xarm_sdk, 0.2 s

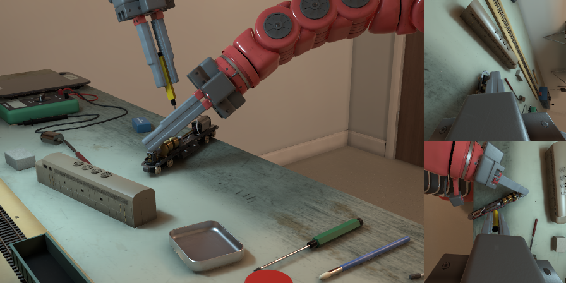R 587 -255 970, -11 27 -96, 99 -5 -13, 10. L 653 -186 899, 79 -22 -57, 44 -45 78, 0. Camera 991 447 1140, -54 -78 -32, -82 58 -3
right.set_servo_cartesian([586.7, -254.7, 970.3, -172.3, -15.0, 85.2])
right.set_gripper_position(105)
left.set_servo_cartesian([653.4, -185.9, 899.2, 126.1, -14.9, 63.5])
left.set_gripper_position(0)

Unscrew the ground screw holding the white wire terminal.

right.set_servo_cartesian([592.2, -255.3, 968.7, -170.8, -14.3, 84.8])
right.set_gripper_position(6)
left.set_servo_cartesian([653.4, -185.7, 897.8, 126.3, -14.9, 63.5])
